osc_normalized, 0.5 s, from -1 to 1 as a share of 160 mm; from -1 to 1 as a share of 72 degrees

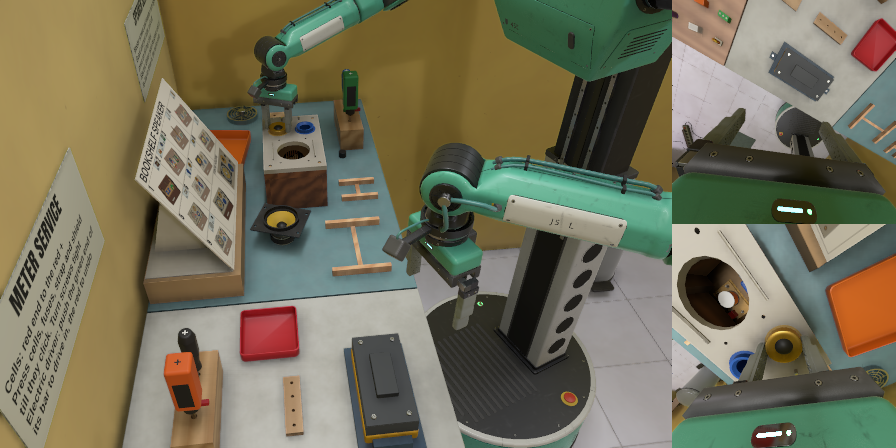R 463 -557 148, 0 1 -100, 71 -70 0, 50. L 549 290 333, 0 0 -100, 0 -100 0, 110. Base. Camera 938 737 963, -34 -68 -65, -89 46 -1

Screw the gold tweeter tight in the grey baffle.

[-0.002, -0.002, -0.001, -0.001, 0.001, -0.007, -0.18, 0.000, 0.000, 0.000, 0.000, 0.000, 0.000, -1.00, 0.000, 0.000, 0.000]
